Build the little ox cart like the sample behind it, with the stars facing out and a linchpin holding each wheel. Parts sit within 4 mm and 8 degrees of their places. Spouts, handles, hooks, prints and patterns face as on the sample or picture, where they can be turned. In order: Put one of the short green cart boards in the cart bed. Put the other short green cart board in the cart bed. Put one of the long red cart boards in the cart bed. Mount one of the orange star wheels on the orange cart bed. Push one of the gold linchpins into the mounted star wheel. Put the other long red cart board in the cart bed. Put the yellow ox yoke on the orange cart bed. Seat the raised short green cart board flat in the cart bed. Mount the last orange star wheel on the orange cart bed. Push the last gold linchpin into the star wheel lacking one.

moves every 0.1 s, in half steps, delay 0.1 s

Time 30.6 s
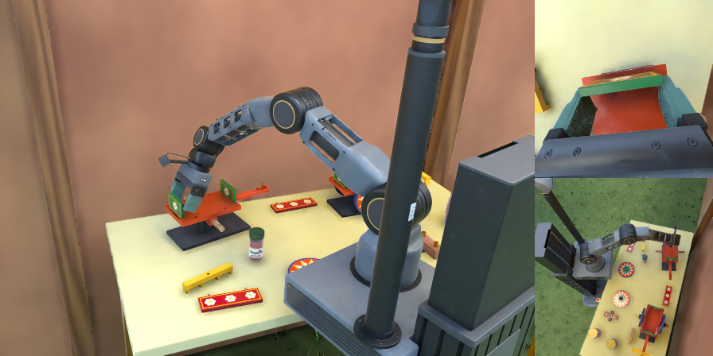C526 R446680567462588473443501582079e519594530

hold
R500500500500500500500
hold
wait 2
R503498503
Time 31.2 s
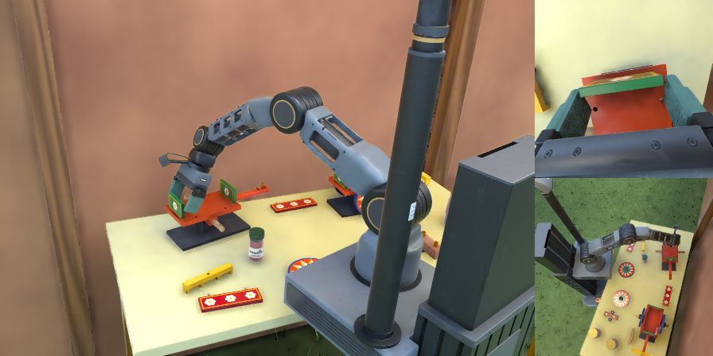C526 R446680567462589473443501582092e519594530

R507496505
R510492508
R514488508
R518476498
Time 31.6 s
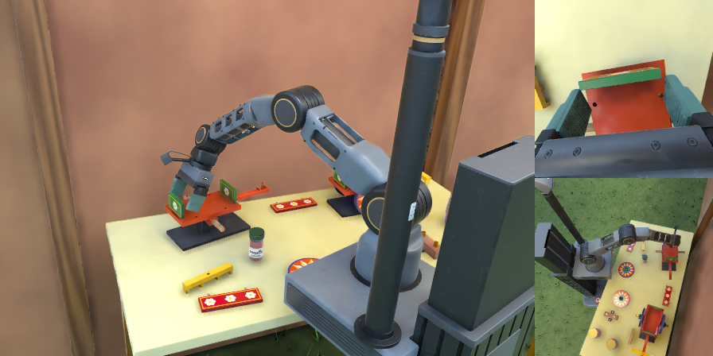C526 R447679568462589473443501582092e520593531

R521462485500500500473
R528458457501500496500
R535462432504502489500
R545478413511506478500
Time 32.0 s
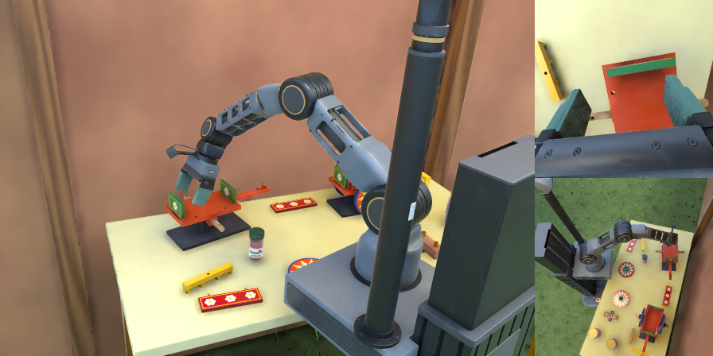C526 R453671562464589474444501583091e524585527

R552496402517508468500
R553512400521508459500
R554524401521510452500
R555532404522512451500
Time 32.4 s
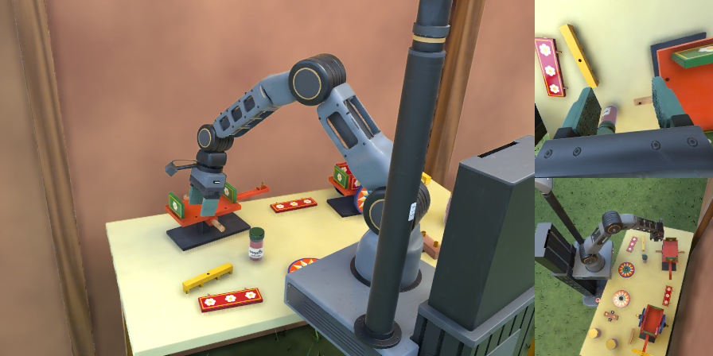C526 R464671541486598488449504586065e527571512

R555536404524512449500
R553542405524512449500
R551548409524512451500
R549554414524512451500
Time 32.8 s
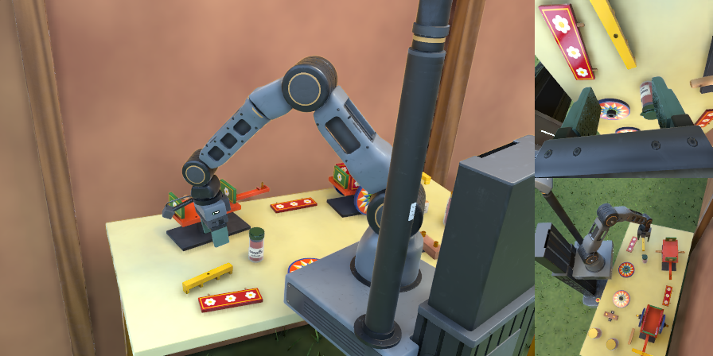C526 R476679520523597505459505591065e523570500

R548560418524512451500
R540568432523510453500
R531568448520510456500
R521554468515508467500
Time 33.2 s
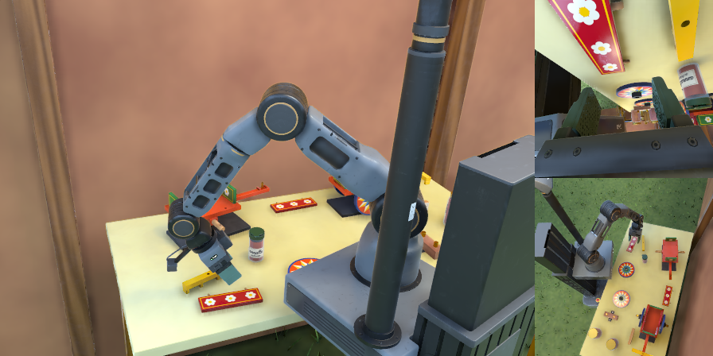C526 R485693504557580518468501595065e509582490

R513536484510506480500
R507518494504502491500
R501506498
hold
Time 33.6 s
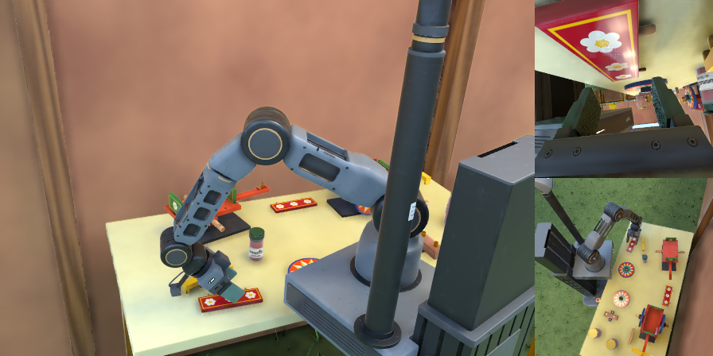C526 R488699501568571521471500596065e501594487

hold
R500504500
R502512501501502498500
R502518501
R502522501
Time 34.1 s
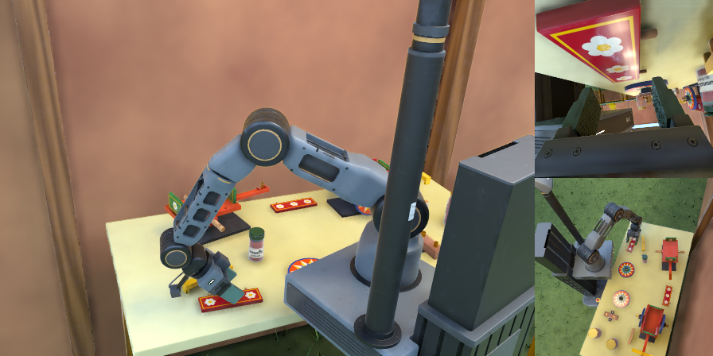C526 R488700500568570521471500596065e501595487

R503520499
R500516500500500500460
R498510499500500500460
R500506500500500500460
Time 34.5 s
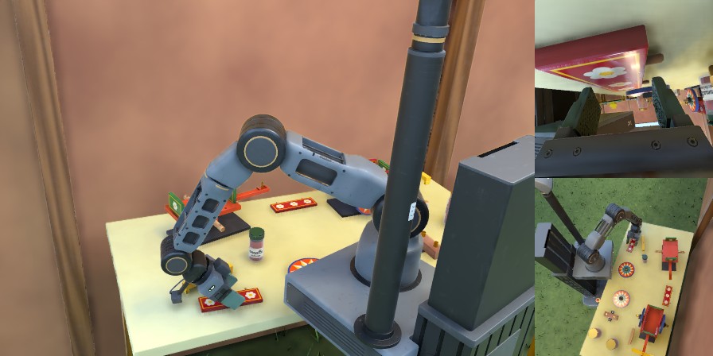C526 R488704500569570521472500596065e499598487

hold
R500500500500500500460
R500500500500500500460
R500500500500500500490
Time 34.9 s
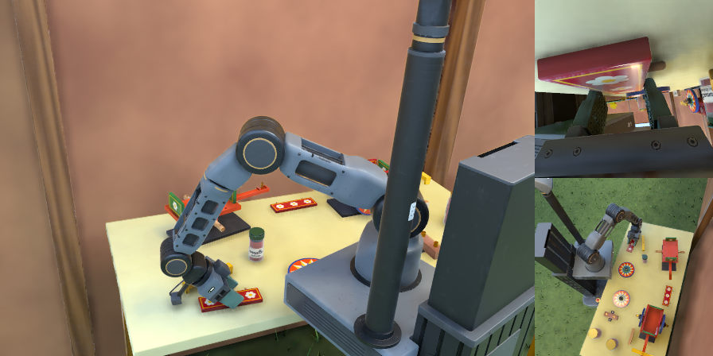C526 R488705500569570521472500596047e499599487

R500500500500500500490
R500500500500500500490
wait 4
R500494500
R500488500502502505500
R494478498505510515500
R489470496510516523500
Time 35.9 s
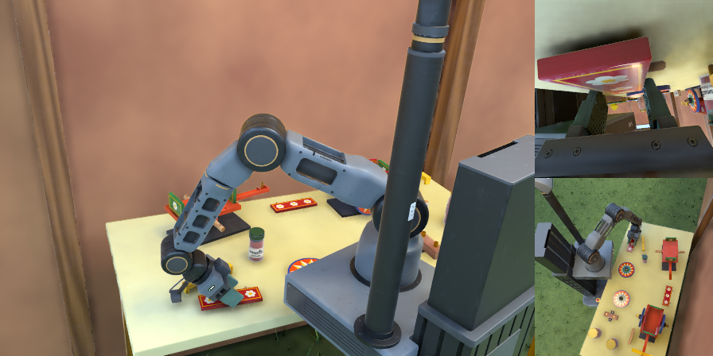C526 R488704500567572520473498596047e500597487

R485464494515524534500
R484464491518530542500
R484464491518532546500
R483464489518532546500
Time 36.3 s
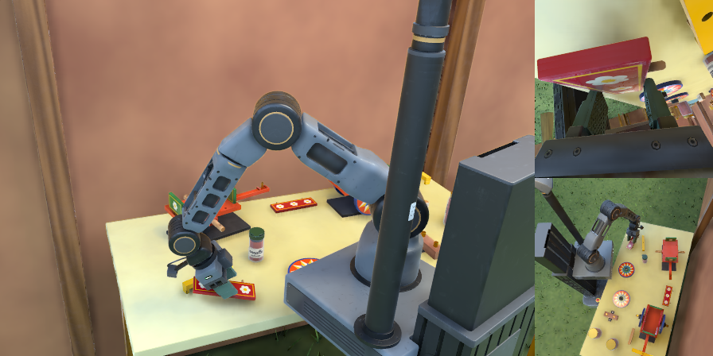C526 R484696499549585519495481598047e506585487

R484462487518532546500
R484462485518530546500
R487464484518530546500
R489466485518532546500
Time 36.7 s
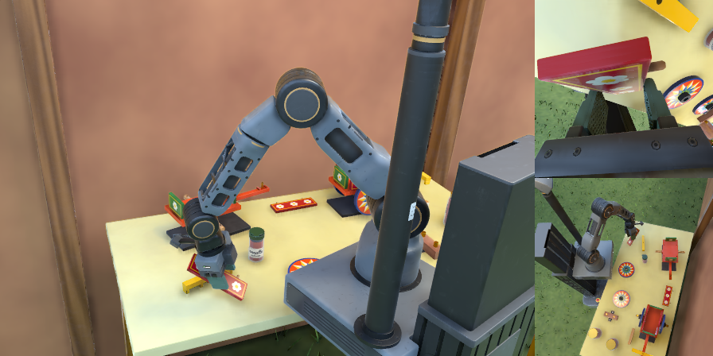C526 R481688496522595524526471592047e517573484

R490468483518532546500
R490472481519532544500
R490482483517532543500
R491494486518530542500
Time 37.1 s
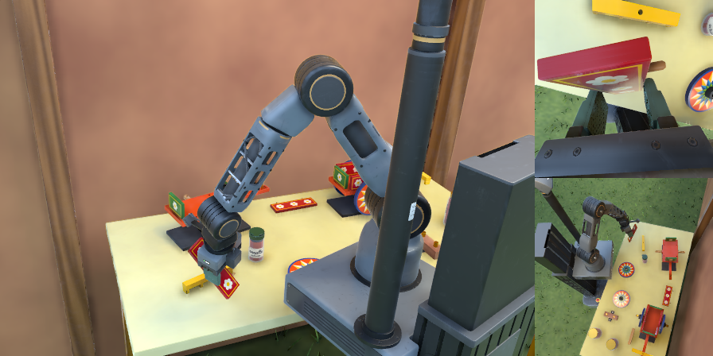C526 R479682492496593535556473578047e526565479

R492508493517528539500
R492518499515528538500
R491526507516528541500
R492528510516528541500
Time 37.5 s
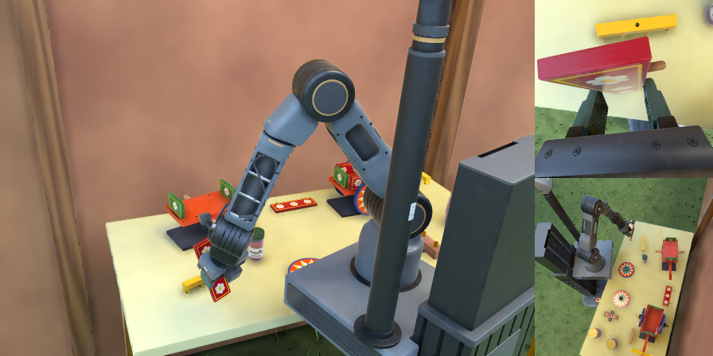C526 R477684491479584550578484561047e526566474

R492530510514524536500
R492528510512520530500
R495520507507512520500
R499512502
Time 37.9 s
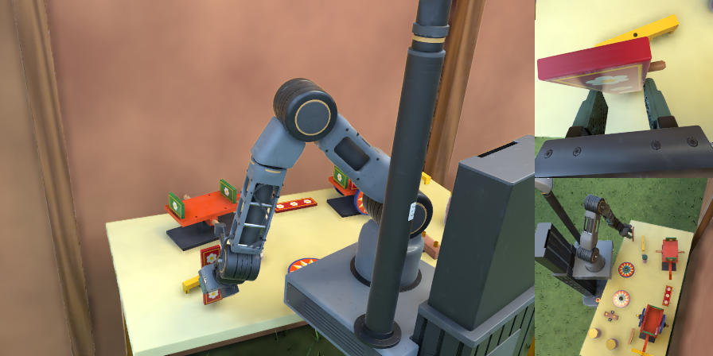C526 R475691493469572562589499546047e518574469

R500506500501502503500
R500502500
hold
hold
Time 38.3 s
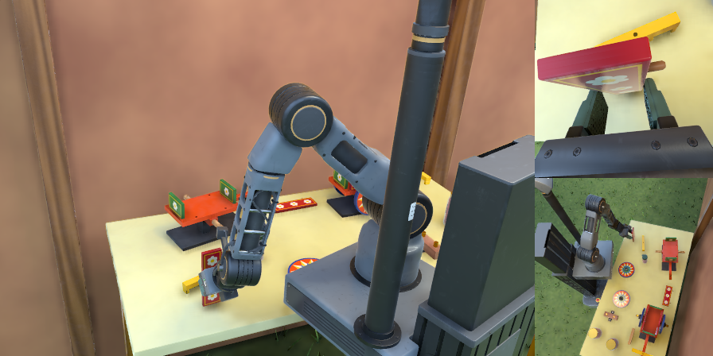C526 R475692494468571563589500545047e516576468

hold
R500504500
R500506500
R500508500
R500508500
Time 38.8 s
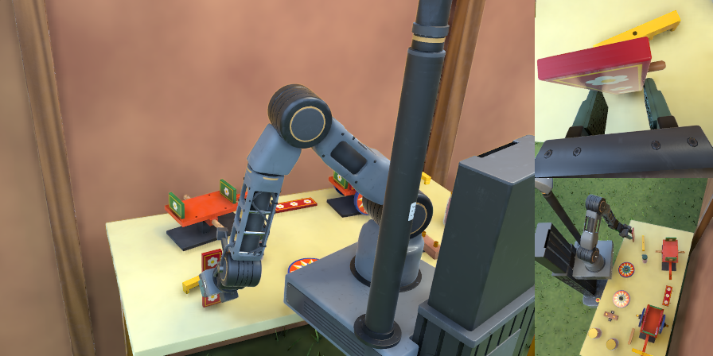C526 R475693494468571563589500545047e516576468

R500508500
R500500500
hold
hold
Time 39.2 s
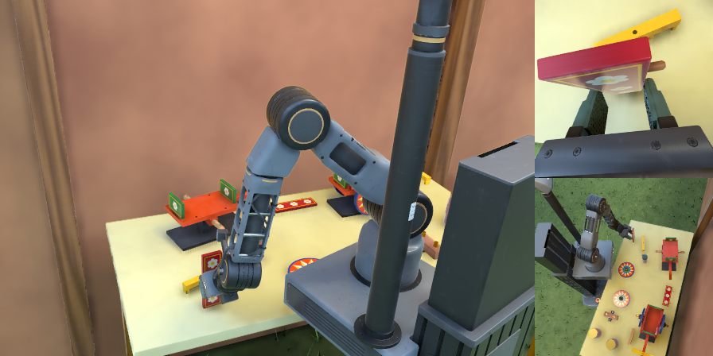C526 R475693494468570563589500545047e515577468

hold
hold
hold
R500500500500500500515
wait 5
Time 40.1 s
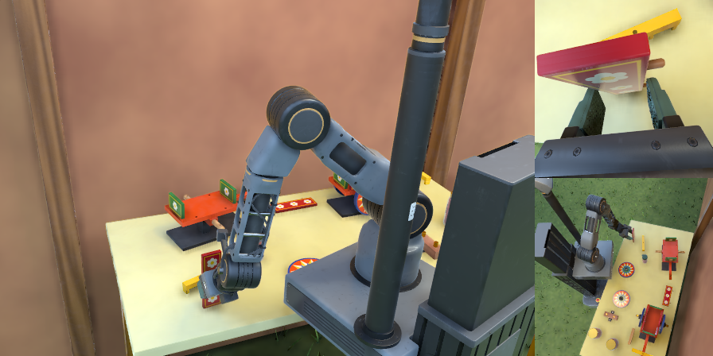C526 R475693494468571563589500545058e515577468

hold
hold
hold
hold
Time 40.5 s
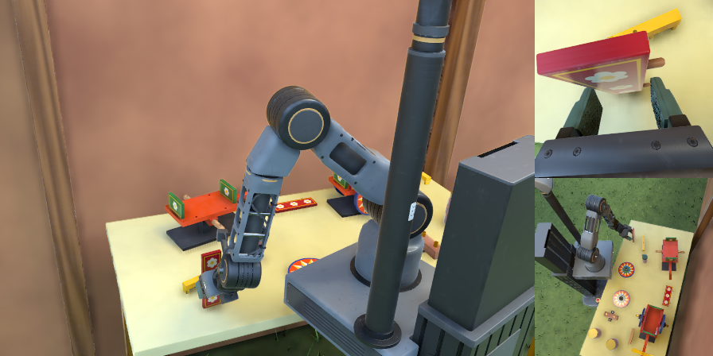C526 R475693494468571563589500545062e515577468

hold
hold
hold
hold
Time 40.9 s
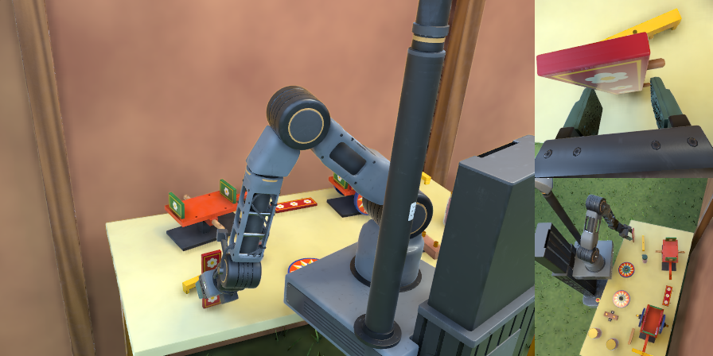C526 R475693494468571563589500545062e515577468

hold
hold
hold
R503498497
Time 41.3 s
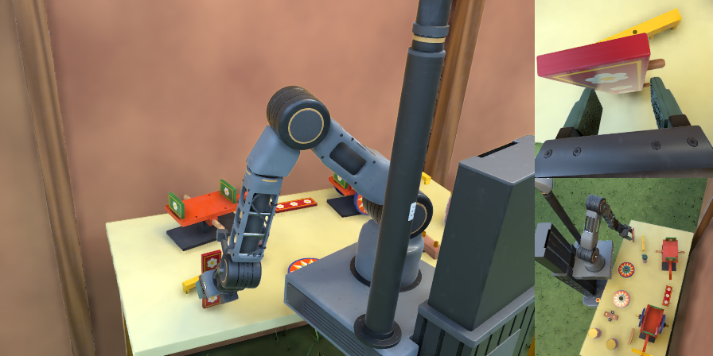C526 R475693494468571563589500545062e515577468

R506494491500502500500
R509486482500508500500
R511476477500514500512
R510462474500528500500
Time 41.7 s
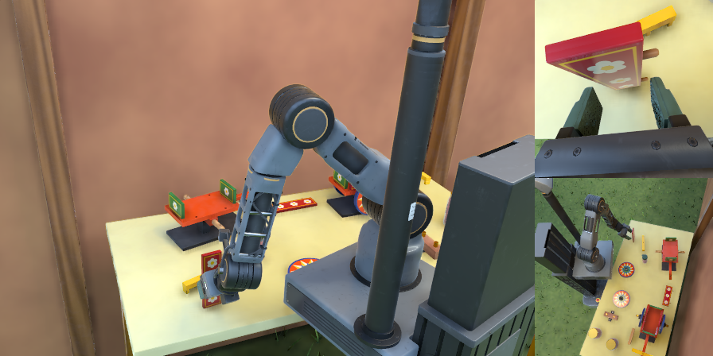C526 R477691491470571564591500542062e516576466

R505452472500542500500
R493448474500550500500
R480450479498554499500
R465458490498556499500
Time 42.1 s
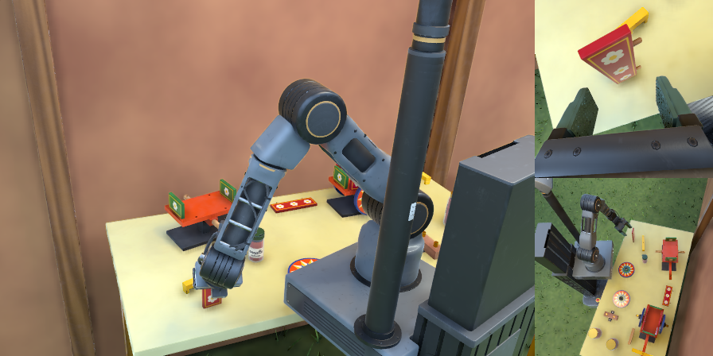C526 R476681485492570571599501511074e521572464

R453470499500558500500
R446484506500556500500
R445498515500556500500
R448514522500556500500
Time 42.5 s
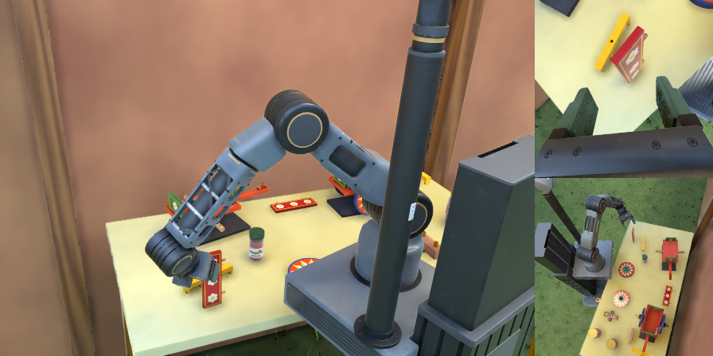C526 R466675485522571567595500469074e514578466

R455528527500556500500
R469540531500556500500
R482550529500556500500
R499554525499552502500
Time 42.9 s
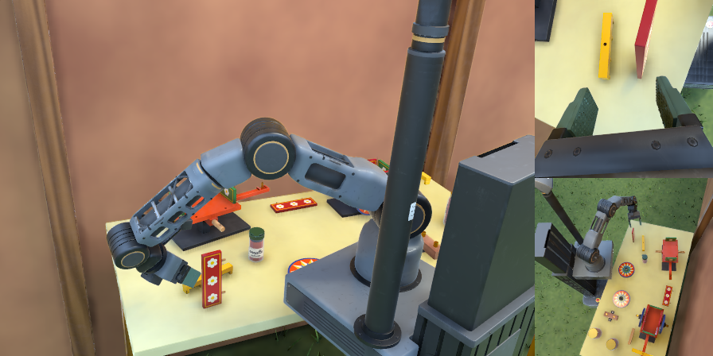C526 R457682491549570552573500432074e502594472

R511554522499548502500
R516542515500536500500
R513528510500524500500
R507512503
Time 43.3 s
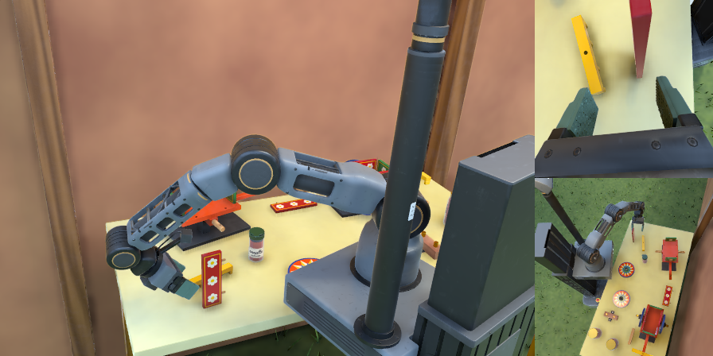C526 R459692495562570534548500412074e496606479

hold
R500500500500500500500
hold
R502500501
R507500494
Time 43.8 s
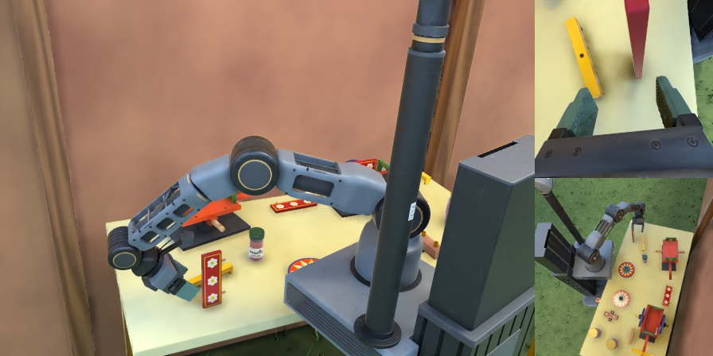C526 R460693495563571532545500411074e496607480

R511500487500500500460
R519500484500500500460
R523500485500500500460
R526498495
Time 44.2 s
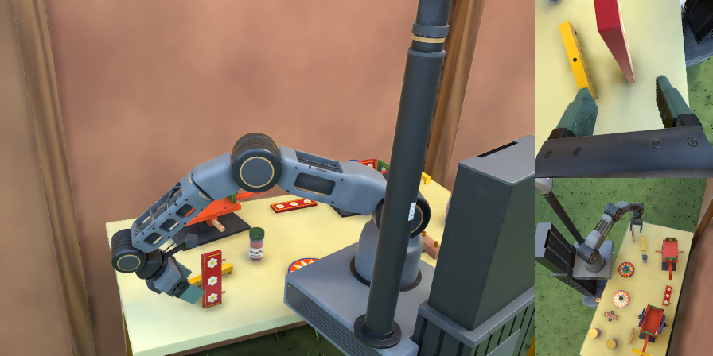C526 R463693492563571532545500411074e497605479

R526498506500500500461
R523500511
R518500509500500500460
R510500506500500500460
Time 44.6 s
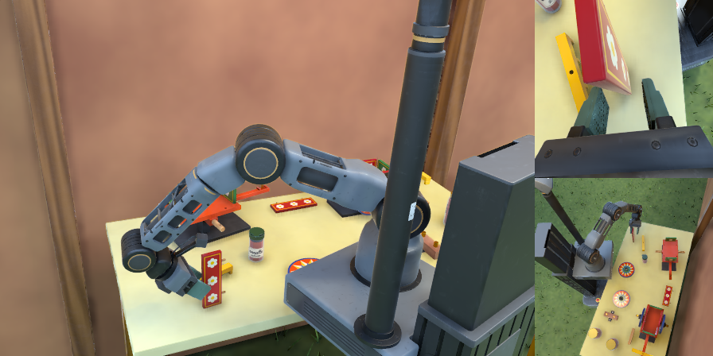C526 R468693493563571532545500411040e498601479

R505500504500500500465
hold
hold
hold
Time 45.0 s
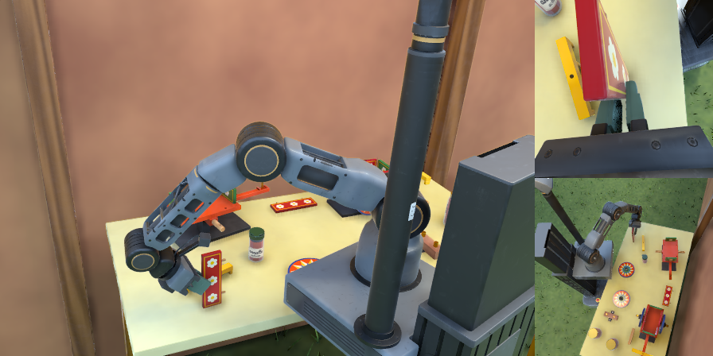C526 R469693494563571532545500411009e499599480

R500494500499500502500
R501484503497498503500
R499470514493498512500
R497460529487498523500
